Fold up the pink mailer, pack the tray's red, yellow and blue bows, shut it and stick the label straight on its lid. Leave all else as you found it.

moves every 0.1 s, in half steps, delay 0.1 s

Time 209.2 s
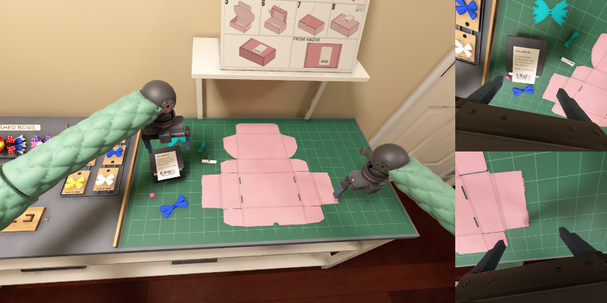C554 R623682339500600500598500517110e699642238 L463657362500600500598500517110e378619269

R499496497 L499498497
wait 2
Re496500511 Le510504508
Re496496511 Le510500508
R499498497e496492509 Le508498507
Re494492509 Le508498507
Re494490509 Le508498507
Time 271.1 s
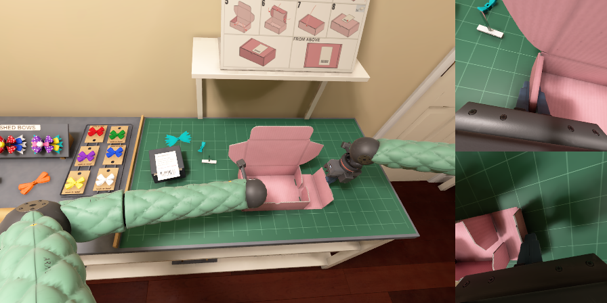C554 R608692354482598500598518505000e717585297 L527698355496581558600501506009e413625283

R491502494497500531500
R490506494496500543500e523522464
R485510494498498544500e517526468
R487516495499500530500
R493520497
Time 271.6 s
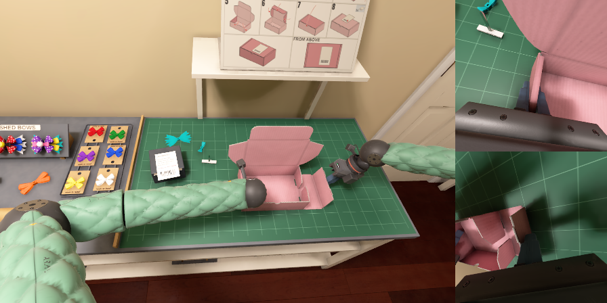C554 R606695354453588497588547505000e723589288 L527698355496581558600501506009e412625283

R498516499501500498500
R499518497500500494500
R499512497500500494500
hold
hold
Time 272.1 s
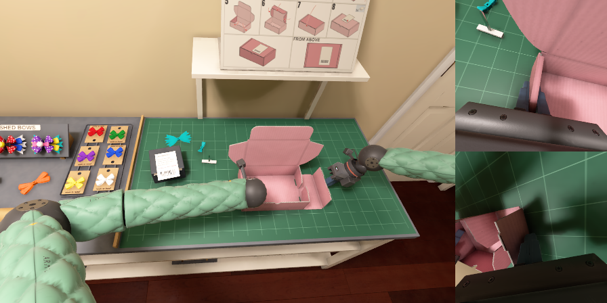C554 R607698354455589498589545505000e722591289 L527698355496582558600501506009e412625283

hold
hold
R495510496501498477500
R495518496501498453500
R492516499503500448500
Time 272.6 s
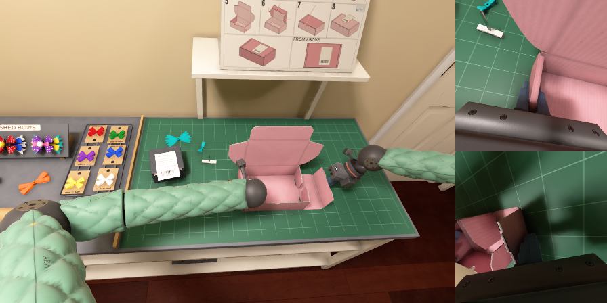C554 R607699354465594497594535506000e718590295 L526698354496582558600501506009e412625283

R496512499504500457500e440496565
R499506497503500471500
R499502497501500492500
R499496497498500516500
R497488497497500535500
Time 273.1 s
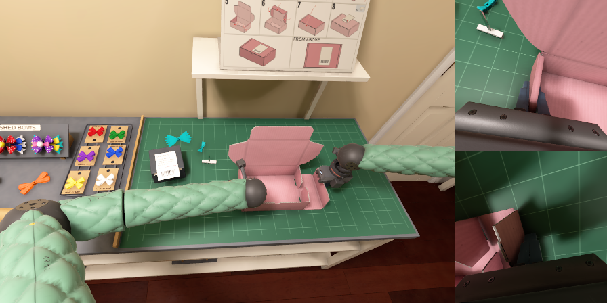C554 R607701354488599499599512506000e713588300 L527698355496582558600500506009e413625283

R493482497498500549500
R488480497497500557500
R484484498499500553500
R480486496500500545500
R475482497499500530500e503520486
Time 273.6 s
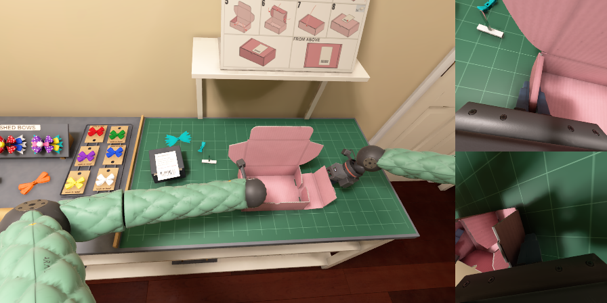C554 R605698354444583497583556505000e723594286 L526698354496582558600501506009e412624282

R471478497500500515500
R467472498505502504500
R467472498507506498500
R466470500517512494500
R465468501527518491506
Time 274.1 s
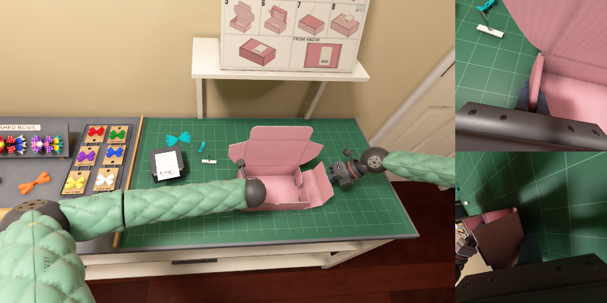C554 R598692354441580504580559505000e724592286 L526698355496582558600501506009e412624283

R469470503531522493500
R471472504532522495500e500532485
R473476504532520495509e499562470
R474476505534522496500
R472474506536522497513
